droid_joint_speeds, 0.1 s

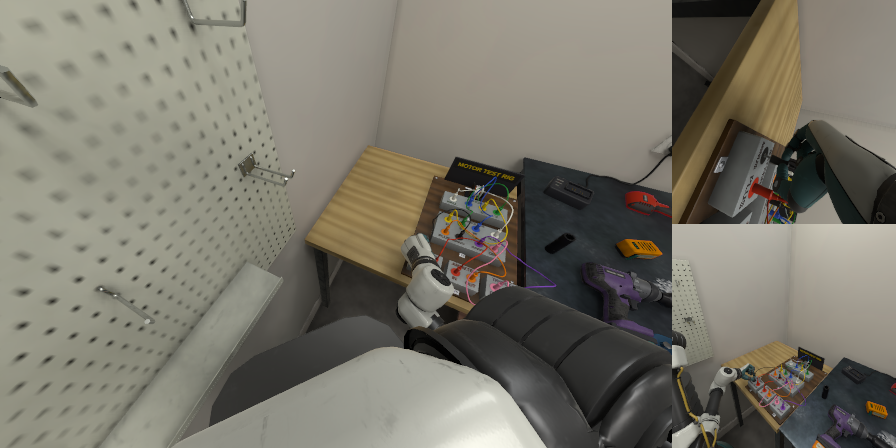R joints -39 21 127 -39 -53 1, 271 -404 74, 14 -80 -59, 98 21 -5, 0, tips 18 35 106, 19 56 108, 6 45 62, -10 43 56, -22 42 51. Torso joints 422. Base. Head -22 53. Camera 59 -32 666, 55 -22 -81, -37 -93 0

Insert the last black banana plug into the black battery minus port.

[0.02, -0.15, 0.03, -0.04, 0.03, -0.13, 1.00, 0.006, 0.021, -0.020, 0.009, -0.018, -0.019, 0.000, 0.000, 0.000, 0.000, 0.000, 0.000, 0.000, 0.000, 0.000, 0.000, 0.000, 0.000, 0.00, 0.00, 0.00]
